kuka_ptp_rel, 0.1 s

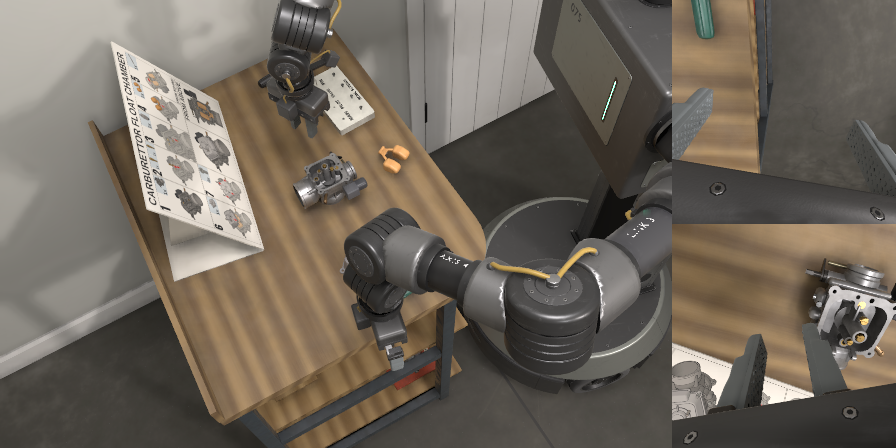R joints 113 17 -124 87 -66 20 119, 591 -199 927, 4 -5 -100, -63 78 -6, 31. L joints 108 29 -115 93 -73 15 153, 563 252 909, 0 0 -100, 0 100 0, 110. Torso joints 672. Base. Camera 623 654 1989, -3 -50 -86, -96 26 -12

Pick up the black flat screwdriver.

R: PTP_REL {A1 1.15, A2 1.79, A3 -1.10, A4 0.53, A5 -0.30, A6 0.34, A7 -12.07}
L: PTP_REL {A1 0.17, A2 -0.01, A3 0.05, A4 0.04, A5 -0.12, A6 0.14, A7 0.02}
SET_torso({t1 -1.5})
